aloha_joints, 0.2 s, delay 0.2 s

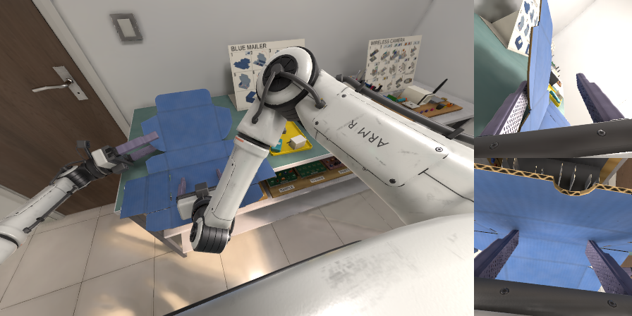R joints 99 -10 -136 114 -150 91 -34, 477 2 871, 89 1 -46, -1 100 0, 110. L joints 52 34 -62 48 -12 68 -53, 614 117 957, 26 -96 12, -53 -4 85, 76. Torso joints 359. Base. Head -17 49. Camera 143 -23 1326, 63 -20 -75, -30 -95 0
[0.901, 0.586, -1.079, 0.832, -0.206, 1.191, -0.921, 0.59, 1.719, -0.174, -2.382, 1.983, -2.615, 1.581, -0.588, 0.86, 0.359, 0.000, 0.000, 0.000, -0.302, 0.849]

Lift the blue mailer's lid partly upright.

[0.946, 0.493, -1.049, 0.619, -0.263, 1.457, -1.179, 0.42, 1.711, -0.164, -2.383, 1.979, -2.605, 1.543, -0.595, 0.86, 0.358, 0.000, 0.000, 0.000, -0.300, 0.849]
